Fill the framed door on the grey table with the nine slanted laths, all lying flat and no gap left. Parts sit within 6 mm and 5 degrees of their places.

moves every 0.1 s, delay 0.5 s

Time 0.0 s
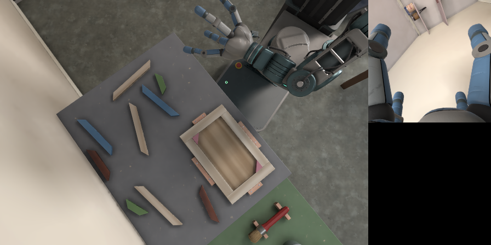C579 R515673361419507558446528421160t500407658i593500658m500593658r407500658e620641340

hold
B500500494
B500500479
B500500462
R499500501 B500500453
B500500458
B500500474
B503500490
R500500499 B515500491
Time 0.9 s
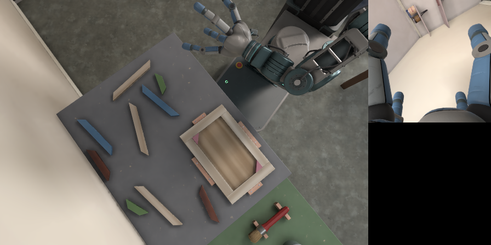C579 R514673365421507561443528423160t500407658i593500658m500593658r407500658e619641340

B531500479
B543499466
R498501499 B547498462
B543498466
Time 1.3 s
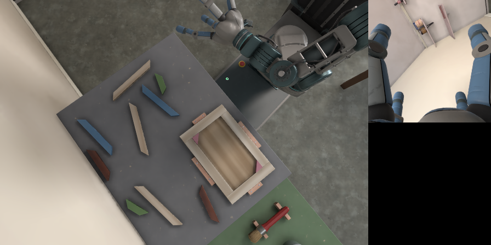C579 R512673377428507569435528430160t500407658i593500658m500593658r407500658e613641340

B532499477
B516500489
hold
hold
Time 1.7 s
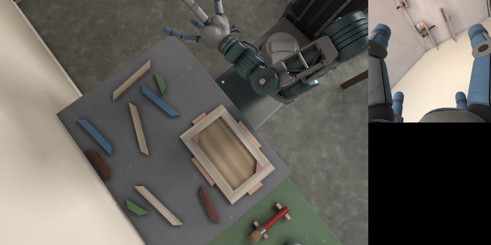C579 R500673374433507574430528435160t500407658i593500658m500593658r407500658e601641332

hold
hold
R500500500
hold
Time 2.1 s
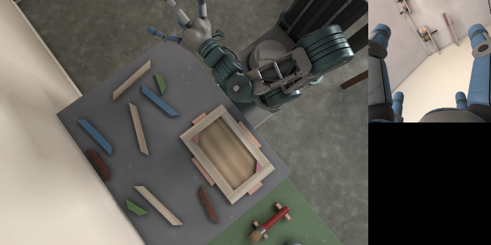C579 R491674373438507578426529439160t500407658i593500658m500593658r407500658e586641323

hold
R500502502497502500500t500508500i492500500m500492500r508500500
R501505503494504500500t500512500i488500500m500488500r512500500
R501510505491507499500t500511500
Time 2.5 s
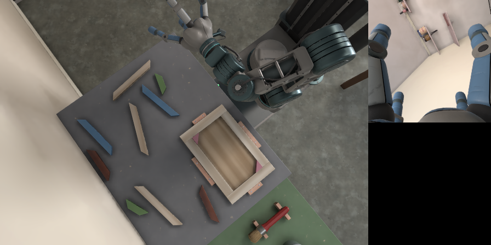C579 R492673373438507578426528439160t500407658i593500658m500593658r407500658e587641323

R502513506488509499500t500511499i490500499m500490499r510500499
R502515506485510499500t500511500i489500500m500489500r511500500
R502516506484511499500t500511500i489500500m500489500r511500500
R502518504484511499500t500512500i488500500m500488500r512500500
R502518503484512499500t500512500i489500500m500489500r511500500
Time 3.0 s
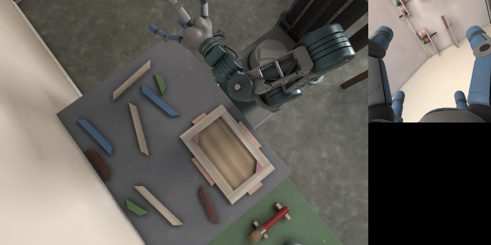C579 R492674374440510580424526440155t500414658i587500658m500587658r413500658e586641323

R503518502484512499500t500511500i489500500m500489500r511500500
R503518501483511499500t500512500i489500500m500489500r511500500
R503518500483511499500t500512500i489500500m500489500r511500500
R502518498484511499500t500512500i489500500m500488500r512500500
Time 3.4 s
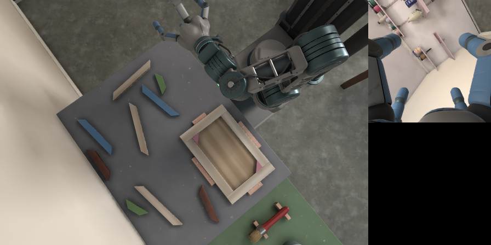C579 R493681376452527584416516447128t500427658i574500658m500574658r426500658e582641322

R501519497484512499500t500512500i488500500m500488500r512500500
R502518496484512499500t500512500i488500500m500488500r512500500
R502518495483511499500t500512500i488500500m500488500r512500500
R501517494483511499500t500506500i487500500m500487500r513500500
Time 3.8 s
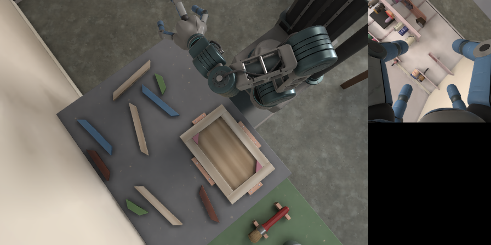C579 R495690377467548581409506460102t500441658i562500658m500562658r438500658e576641322

R500517493484511499500t500504500i494500500m500494500r506500500
R500517492484511499500i494500500m500494500r506500500
R500516490483512499500t500504499i496500499m500496499r504500499
R499514490483512500500t500501500i499500500m500498500r502500500
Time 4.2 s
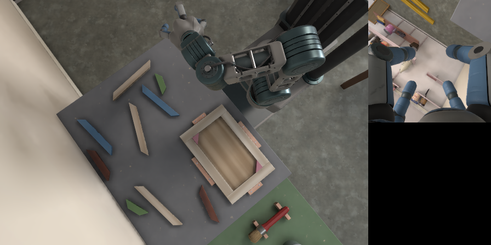C579 R496699375483569571403499478070t500458658i547500658m500547658r453500658e568641323

R498514489484511500500i499500500
R498514489484511499500
R498513488483511499500
R496513488483511499500
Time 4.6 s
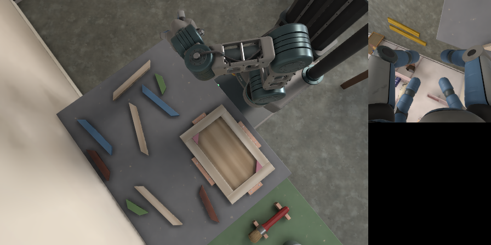C579 R497707371495584554400497495055t500464658i538500658m500538658r462500658e561641324

R496511487483511500500
R495510487483511500500
R495509487483512500500
R494509487483512500500
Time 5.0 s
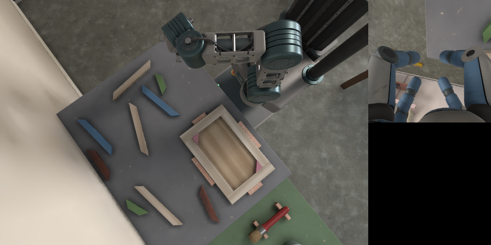C579 R497712367503593536401499511053t500465658i537500658m500536658r464500658e558641326

R493508486483511500500
R492507486483511500500
R491507487483511500500
R491506487482512500500
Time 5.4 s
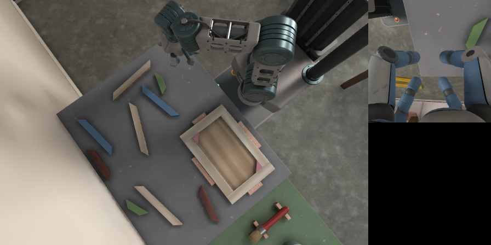C579 R495718359509599508404506529053t500464658i536500658m500536658r464500658e554642330

R490505486482512500500
R490504486481512500500
R489503487481512500500
R488502488482512500500
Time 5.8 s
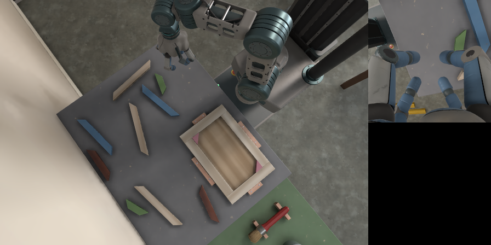C579 R492721354510599487410514540053t500464658i536500658m500536658r464500658e550642336

R486502488482512500500
R485501488482511500500
R486500490483511500500
R487500491484511500500
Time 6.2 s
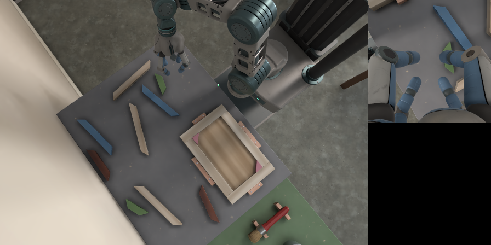C579 R488723347506591460419528552053t500464658i536500658m500536658r464500658e539644350

R488499493486509500500
R490499495489507500500e492500517
R493499497492506500500e496498512
R495499499495504500500e498499508
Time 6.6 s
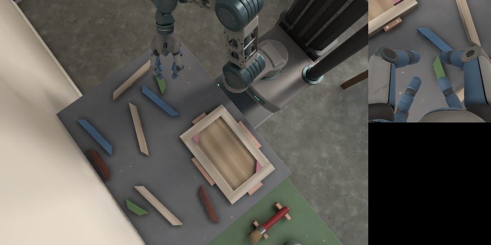C579 R483723342499581441427540556053t500464658i536500658m500536658r464500658e534645357

R498500498497502500500
hold
R500500500
hold
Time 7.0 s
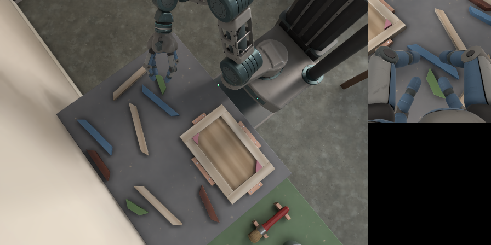C579 R478723339491568427435552556053t500464658i536500658m500536658r464500658e530647365

hold
R500504501501497500500
R499509501501493500500
R498515501501490500500
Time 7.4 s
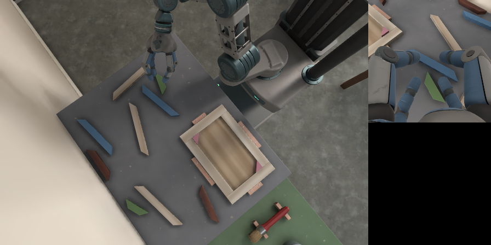C579 R476722338489564424437555556053t500464658i536500658m500536658r464500658e529647367

R498519501502487500500
R499523501502484500500e476510514
R499525501502483500500e474513512
R498524503503483500500
R499522501503485501500
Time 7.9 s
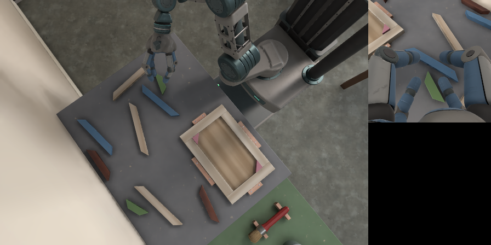C579 R476724338492565424435554553053t500464658i536500658m500536658r464500658e527648368

R499518500502487501500
R499514501502489500500
R499511501502492500500
R500508500501495500500
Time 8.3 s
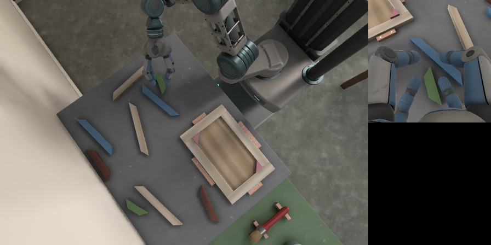C579 R476734339509566426425553539053t500464658i536500658m500536658r464500658e517653373

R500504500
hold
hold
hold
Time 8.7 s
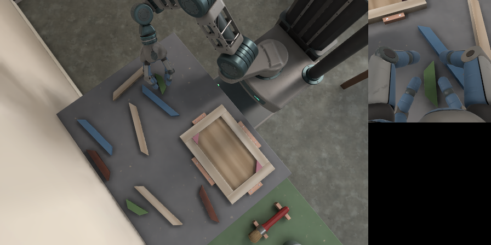C579 R476742340523569431418552524053t500464658i536500658m500536658r464500658e509659375

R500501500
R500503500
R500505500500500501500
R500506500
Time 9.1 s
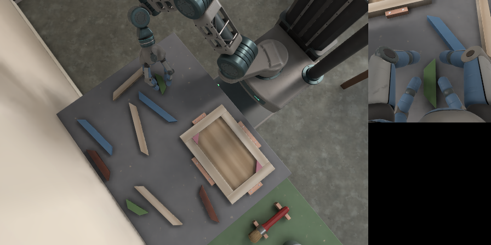C579 R476744340526569433417551521053t500464658i536500658m500536658r464500658e507660375

R500506500
R500506500
R500506500
R500505500
R500505500
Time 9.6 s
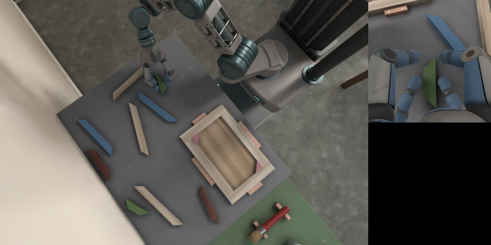C579 R476745340526569433417551521053t500464658i536500658m500536658r464500658e507661375

R500505500
R500504500
R500500500
Rm500501500r499500500
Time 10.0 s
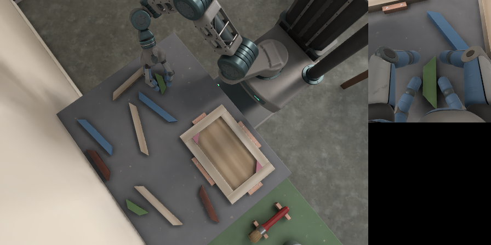C579 R476748340526570433416551521053t500464658i536500658m500536658r464500658e506661374

hold
hold
hold
hold
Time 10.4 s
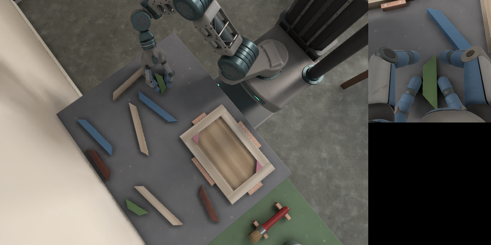C579 R476749340525570433416551521052t500464658i536500658m500535657r465500657e506662374

Rt500501500i499500500
R499499500t500504499i494500499m500495499r505500499
R499500500t500507498i489500497m500490497r510500497
R500502500t500505500i495500500m500495500r505500500
Rt500503501i496500501m500497501r503500501
Rt500502501i498500501m500504501r496500501
R500500500t500500499i499500500m500500501r500500501
Rt500503498i495500497m500495498r505500498
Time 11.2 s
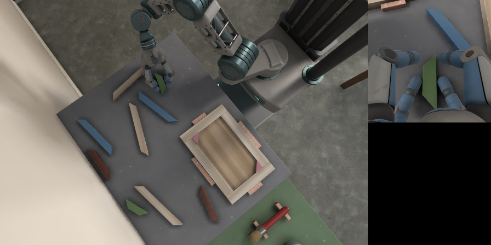C579 R476749340525570433416551521049t500467657i534500657m500534657r466500657e506662374

Rt500507497i490500496m500487496r513500496
Rt500508498i489500496m500487496r513500496
Rr511500496
Rm500489496r511500496
R500495500
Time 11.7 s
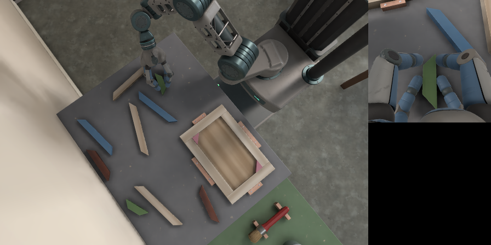C579 R476750340525570433416551521040t500471656i527500657m500531657r469500657e506662374

R500487500
R503477497t500499500
R509469491500501500500
R519468481499503500500
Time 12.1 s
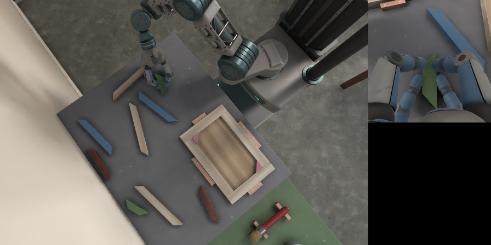C579 R476750340525570433416551521030t500479654i517500653m500528657r472500657e506662374

R529474471499504499500e532472476
R535482465499505499500
R538488463500506500500
R539493461500506500500
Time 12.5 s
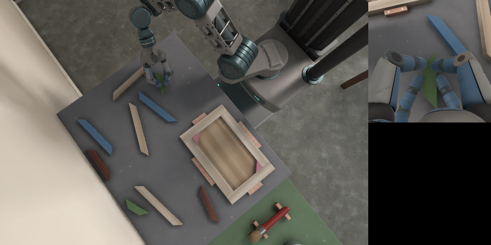C579 R476743339525570433416550521030t500479654i517500653m500528657r472500657e508660374

R539496461500506499500
R539498461500506499500
R539499461500506500500e544494458
R539499461500505500500e544497457
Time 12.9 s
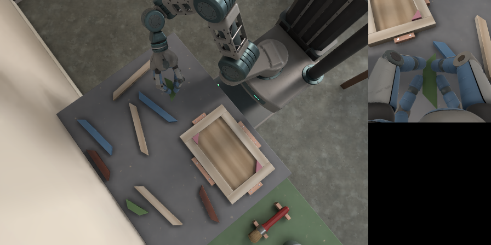C579 R489733327520569431418551527031t500478654i517500653m500528657r472500657e521649364

R540499460500505499500e545498460
R539500462500506499500
R539500462500506500500
R540500461500506500500
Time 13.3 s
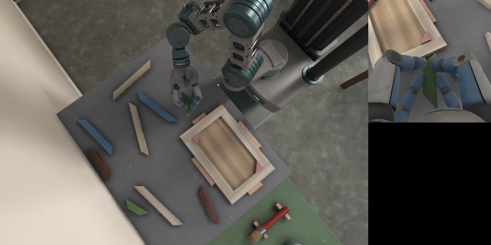C579 R507731308513569429422551536031t500478654i517500653m500528657r472500657e544641344

R540500461500506500500
R540501462500506500500
R540501461500506500500
R540503461500506500500
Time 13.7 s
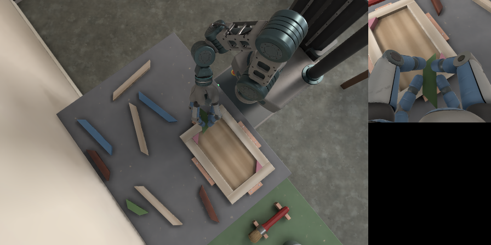C579 R522731294508569428425551541031t500478654i517500653m500528657r472500657e559641332

R540505461500506500500
R538508463500505500500
R535510465500505500500
R529514471500505500500e515502510
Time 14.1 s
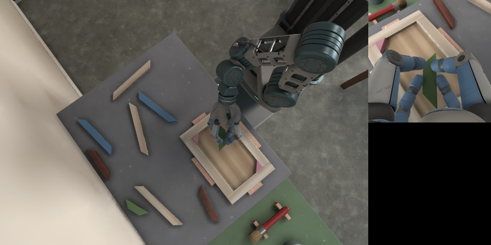C579 R541732275500569428429551549031t500478654i517500653m500528657r472500657e587641324

R523516478500503501500e505504506
R515516487500502501500e497504500
R506515494e493504497
R502511498e493503497
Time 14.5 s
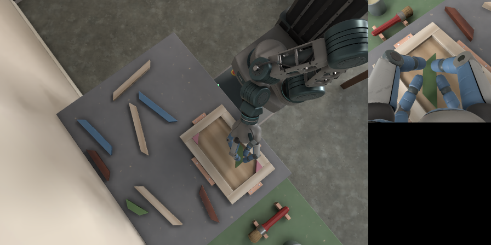C579 R555734262495569428433551554031t500478654i517500653m500528657r472500657e600641327

hold
hold
hold
R498506500
